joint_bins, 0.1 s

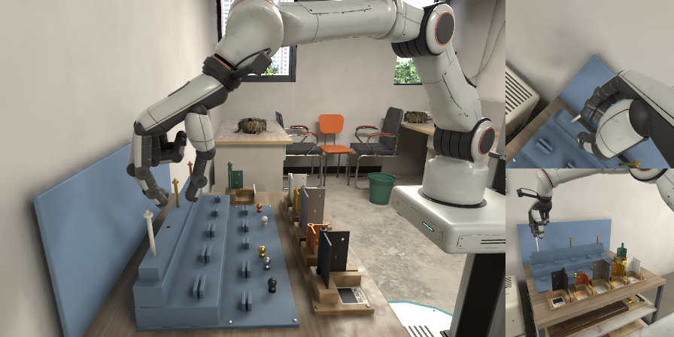R joints -27 38 60 -31 55 9, 785 332 179, 1 -3 -100, 99 17 1, 27, tips 21 43 176, 34 90 178, 9 91 178, -14 57 94, -30 55 85. Torso joints 485. Base. Camera 675 801 359, -3 -96 -29, -100 4 0

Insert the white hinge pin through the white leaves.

131 141 108 139 135 105 49 128 128 128 128 128 128 128 128 128 128 128 128 128 128 128 128 128 128 128
